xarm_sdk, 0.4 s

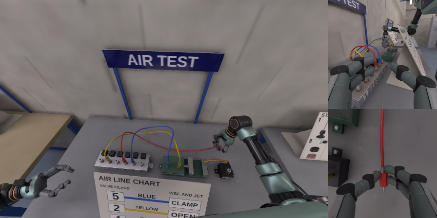R 427 -366 59, -1 14 -99, 100 8 0, 7, tips 0 -11 145, 12 12 146, -12 15 146. L 310 383 181, 20 -98 1, -98 -20 -8, 28, tips 0 23 145, 12 -22 147, -12 -22 146. Base. Camera 132 -7 739, 69 -7 -72, -10 -99 0
right.set_servo_cartesian([426.9, -365.6, 58.7, -179.9, -7.8, 94.6])
right.set_gripper_position(50)
right.move_thumb(0.0, -11.4, 144.6)
right.move_index(11.5, 11.6, 146.3)
right.move_middle(-11.5, 14.6, 146.4)
left.set_servo_cartesian([309.6, 382.6, 181.3, -83.3, -85.6, -175.0])
left.set_gripper_position(190)
left.move_thumb(0.0, 23.2, 145.4)
left.move_index(11.5, -22.3, 146.5)
left.move_middle(-11.5, -22.0, 146.5)
base.move(0.0, 0.0, 0.0)

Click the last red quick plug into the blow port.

right.set_servo_cartesian([398.2, -379.4, 88.9, -178.2, -25.6, 92.8])
right.set_gripper_position(0)
right.move_thumb(0.0, 17.4, 127.6)
right.move_index(11.5, -11.3, 134.4)
right.move_middle(-11.5, -9.4, 135.4)
left.set_servo_cartesian([309.4, 381.7, 181.7, -83.4, -85.5, -174.9])
left.set_gripper_position(189)
left.move_thumb(0.0, 23.8, 145.9)
left.move_index(11.5, -22.8, 147.0)
left.move_middle(-11.5, -22.0, 146.4)
base.move(0.0, -0.1, 0.0)
